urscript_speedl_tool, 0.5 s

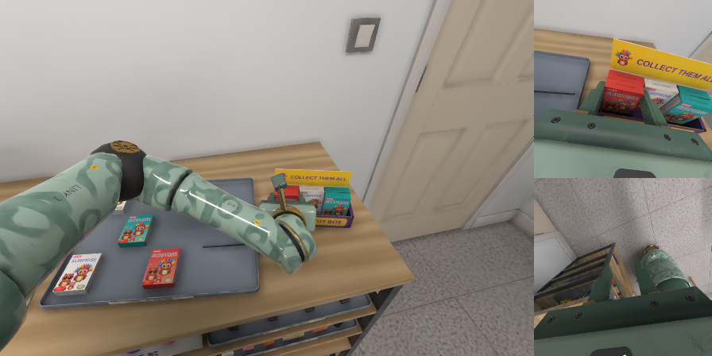R 459 409 146, 0 100 1, 8 0 -100, 39. L 46 437 425, 5 42 90, 100 0 -6, 58. Base. Head 22 41. Camera 507, 0 66 75, 100 0 0

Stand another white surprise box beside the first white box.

speedl(in_tool([0.000, 0.000, 0.000, 0.00, 0.00, 0.00]), a=5) # right
rq_move(165) # right
speedl(in_tool([0.002, 0.000, -0.011, 0.00, -0.01, 0.00]), a=5) # left
rq_move(98) # left
set_base([0.000, 0.000, 0.000])
set_head([0.00, 0.00])
